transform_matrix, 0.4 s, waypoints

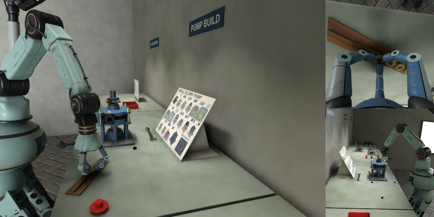R 347 -379 869, 1 0 -100, 41 91 0, 19, tips 0 -19 131, 14 8 132, -15 8 132. Base. Camera 412 -1109 1258, 27 94 -22, 96 -27 1
matrix: -0.913 0.408 0.006 0.347 0.408 0.913 -0.003 -0.379 -0.007 -0.001 -1.000 0.869; gripper: 0.019; thumb: 0.000 -0.019 0.131; index: 0.014 0.008 0.132; middle: -0.015 0.008 0.132
base: 0.000 0.000 0.000

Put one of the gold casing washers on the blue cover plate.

matrix: -0.697 0.717 0.004 0.360 0.717 0.697 0.002 -0.273 -0.002 0.004 -1.000 0.975; gripper: 0.005; thumb: 0.000 -0.017 0.130; index: 0.012 0.006 0.130; middle: -0.012 0.005 0.130
